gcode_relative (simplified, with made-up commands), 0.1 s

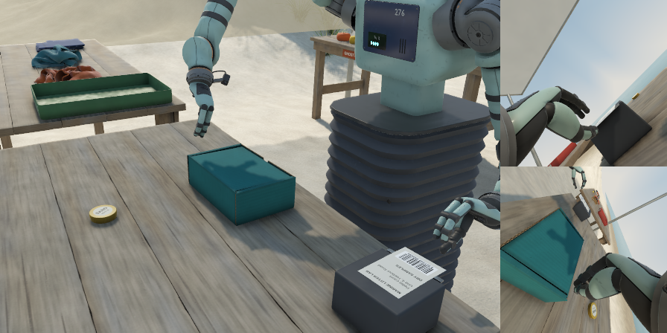R 578 -81 133, 26 2 -97, 18 98 7, 0, tips 12 35 104, 18 43 105, 3 42 105. L 384 477 95, 83 12 -55, -54 -7 -84, 25, tips 13 -21 105, 18 -58 105, 3 -58 105. Base. Camera 951 876 505, -43 -80 -41, -88 47 1

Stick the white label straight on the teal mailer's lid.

T1 G91 G1 X-0.3 Y-0.1 Z0.2 A0.0 B0.0 C0.0 S0.1
T2 G91 G1 X4.0 Y0.5 Z-1.8 A0.2 B-0.5 C0.0 S25.0
